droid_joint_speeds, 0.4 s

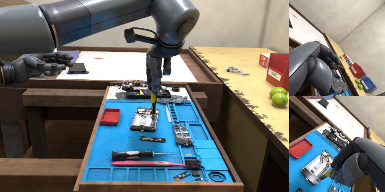R joints 73 27 -23 37 80 -83 -60, 745 -162 130, 3 7 -100, 30 95 8, 4, tips 17 35 123, 24 56 125, 6 54 124, -14 43 56. L joints 121 15 -127 114 -145 100 60, 549 23 159, 89 -45 -2, -45 -89 -5, 43, tips 17 -17 124, 26 -76 125, 6 -76 125, -13 -40 67. Torso joints 496. Camera 451 -746 353, 39 85 -36, 91 -40 3

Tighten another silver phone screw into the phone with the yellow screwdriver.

[0.02, -0.02, 0.00, -0.07, 0.00, 0.01, -0.04, 1.00, 0.000, 0.000, 0.000, 0.000, 0.000, 0.000, 0.000, 0.000, 0.000, 0.000, 0.000, 0.000, 0.00, 0.00, 0.00, 0.00, 0.00, 0.00, 0.00, 0.55, 0.000, 0.000, 0.000, 0.000, 0.000, 0.000, 0.000, 0.000, 0.000, 0.000, 0.000, 0.000, 0.000]
